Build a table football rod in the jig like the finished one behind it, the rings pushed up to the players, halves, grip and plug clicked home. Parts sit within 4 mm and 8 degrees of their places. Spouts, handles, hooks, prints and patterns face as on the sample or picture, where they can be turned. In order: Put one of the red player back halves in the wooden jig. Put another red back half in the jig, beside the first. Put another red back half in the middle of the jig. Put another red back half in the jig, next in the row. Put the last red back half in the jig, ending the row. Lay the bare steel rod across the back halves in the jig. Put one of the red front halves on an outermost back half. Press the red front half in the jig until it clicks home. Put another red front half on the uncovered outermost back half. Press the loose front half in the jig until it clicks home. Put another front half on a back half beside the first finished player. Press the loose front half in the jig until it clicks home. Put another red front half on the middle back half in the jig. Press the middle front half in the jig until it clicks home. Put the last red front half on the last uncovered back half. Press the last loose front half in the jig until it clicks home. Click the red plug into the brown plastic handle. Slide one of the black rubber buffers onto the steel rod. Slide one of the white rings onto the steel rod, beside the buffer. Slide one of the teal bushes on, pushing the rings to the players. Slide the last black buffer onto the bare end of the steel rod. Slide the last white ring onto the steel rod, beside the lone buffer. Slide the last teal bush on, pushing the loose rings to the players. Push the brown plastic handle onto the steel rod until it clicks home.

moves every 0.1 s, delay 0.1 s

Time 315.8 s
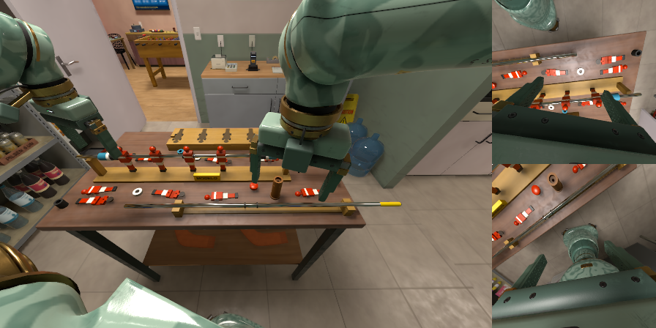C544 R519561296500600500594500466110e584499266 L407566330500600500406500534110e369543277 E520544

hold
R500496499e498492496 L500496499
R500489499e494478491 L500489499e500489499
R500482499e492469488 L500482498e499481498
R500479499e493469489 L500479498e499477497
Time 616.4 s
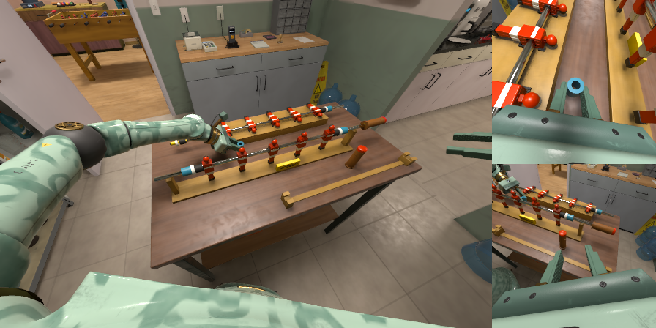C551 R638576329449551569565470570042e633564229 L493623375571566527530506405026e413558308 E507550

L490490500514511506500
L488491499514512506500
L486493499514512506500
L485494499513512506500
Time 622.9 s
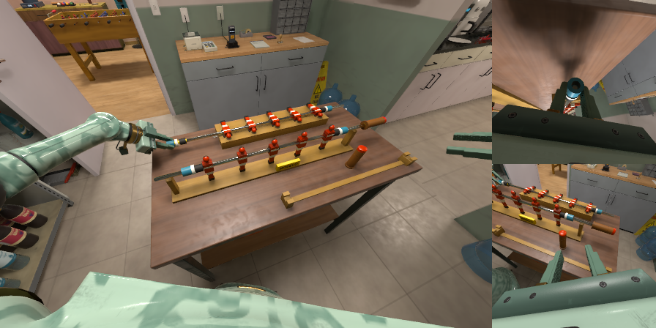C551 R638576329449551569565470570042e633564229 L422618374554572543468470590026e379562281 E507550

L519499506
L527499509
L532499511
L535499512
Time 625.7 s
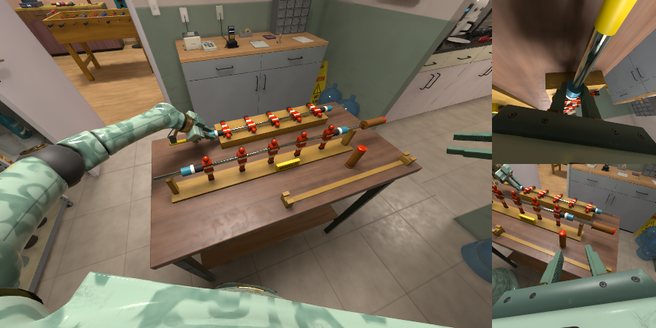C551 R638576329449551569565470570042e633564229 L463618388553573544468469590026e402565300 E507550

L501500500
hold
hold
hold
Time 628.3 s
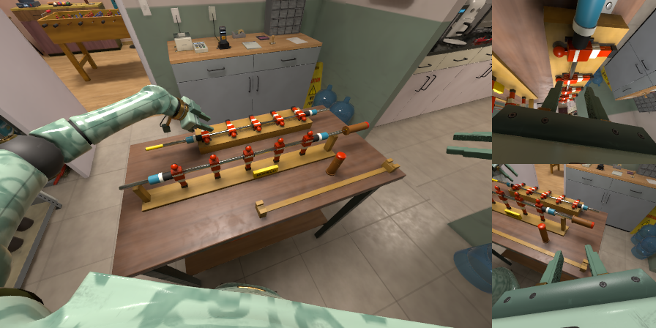C551 R638576329449551569565470570042e630564228 L463602385554572543468470590043e394559299 E507550

B525448501
B523452501
B521457501
B518465501
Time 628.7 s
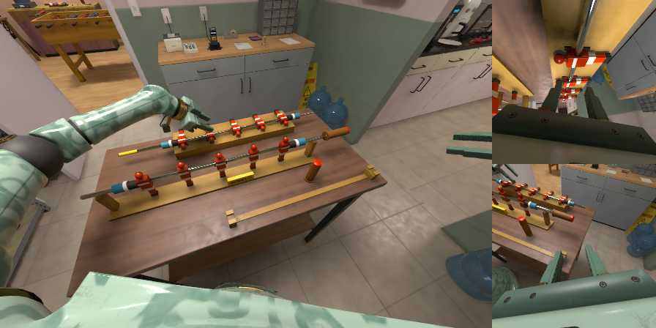C551 R638576329449551569565471570042e630564228 L463602385554572543468470590043e394559298 E507550

B513473501
B508483501
hold
hold
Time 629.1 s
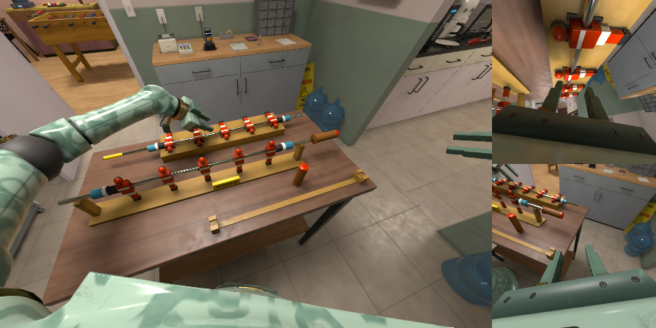C551 R638577329449551569565471570042e632564229 L463602385554572543468470590043e396559299 E507550

hold
hold
hold
hold
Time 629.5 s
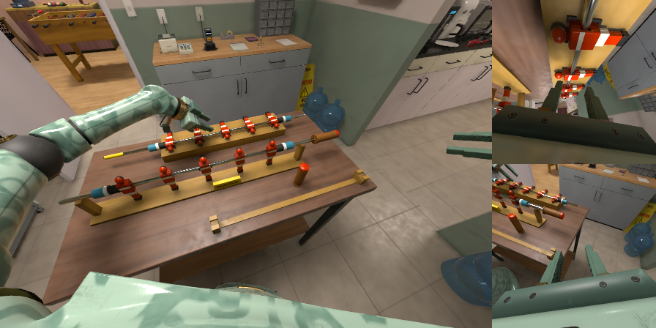C551 R638576329449551569565470570042e633564229 L463602385554572543468470590043e397559299 E507550

hold
hold
hold
hold
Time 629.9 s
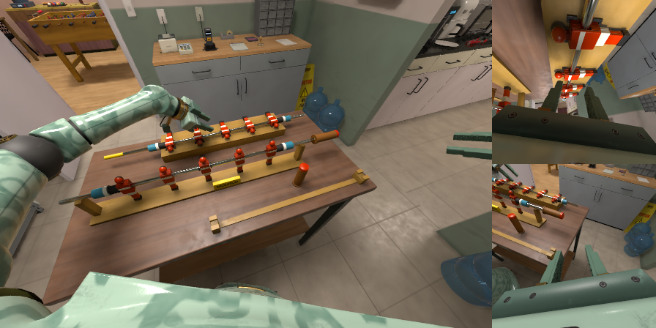C551 R638576329449551569565470570042e633564229 L463602385554572543468470590043e397559299 E507550

L500493499502502502509
L500485499504505504500
L502477498506508506500
L506473495508511508500
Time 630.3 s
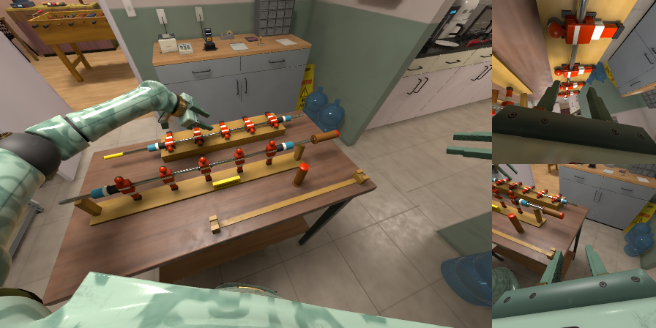C551 R638576329449551569565470570042e633564229 L463598385553573544474465590052e396557299 E507550

L509473492509513510500
L512476489510513510500
L517481486510513510500
L521485483509513510500
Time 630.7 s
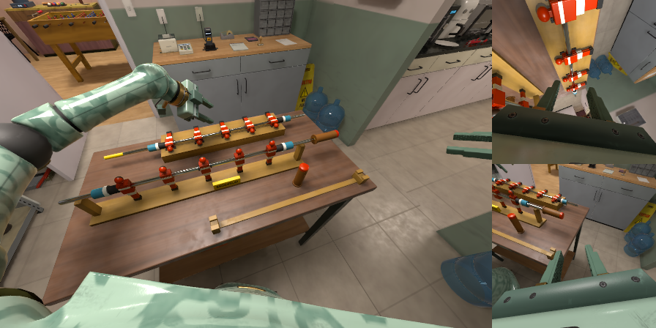C551 R638576329449551569565470570042e633564229 L468587381551574544497450587052e396552300 E507550

L526489479509514511500
L529494477509514511500
L530497475509514510500
L531497475509514510500
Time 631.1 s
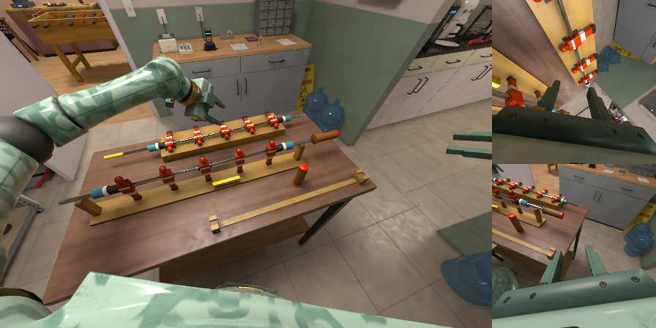C551 R638576329449551569565470570042e633564229 L479584372548576544523441577052e397550302 E507550

L531498474509514510500
L532498474508514510500
L532498474508514510500
L531498475508514511500e520491511
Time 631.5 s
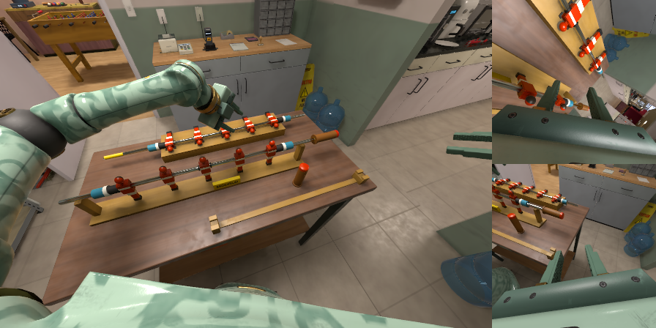C551 R638576329449551569565470570042e633564229 L493583362545577545547437562052e402549305 E507550

L531498475508514511500
L531497475508514510500
L531498474508514510500
L531498474507514511500
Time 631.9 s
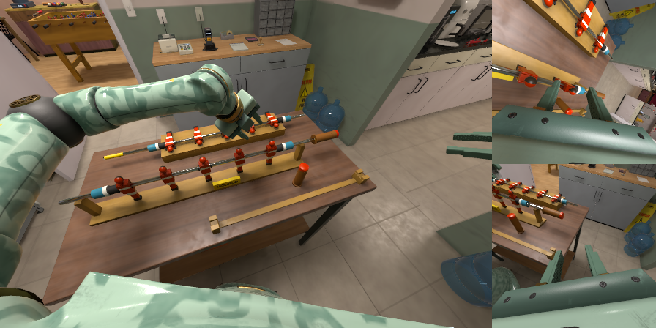C551 R638576329449551569565470570042e633564229 L506582351542579545568439542052e412546310 E507550

L531498475507514511500
L532498474507515510500
L531498474507515510500
L531498474507515511500
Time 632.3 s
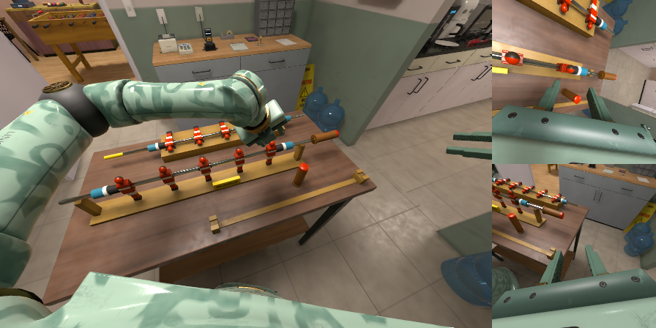C551 R638576329449551569565470570042e632564229 L520581340539580545583448519052e425542314 E507550

L530498475507514511500
L529500476506514510500
L526504478506515510500
L522509481506515511500
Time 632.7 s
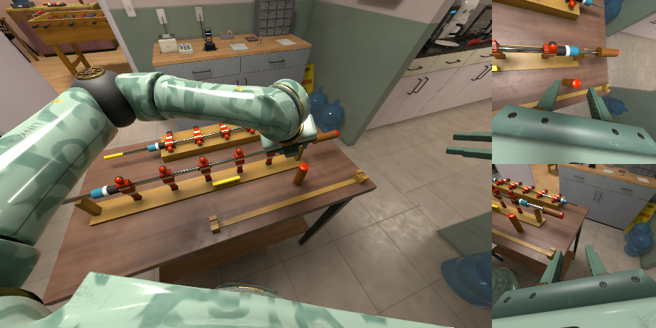C551 R638576329449551569565470570042e632564229 L533582329536582545592462495052e440537315 E507550

L518515485506515511500
L515520488506515510500
L510525491506515510500
L506529493506515510500
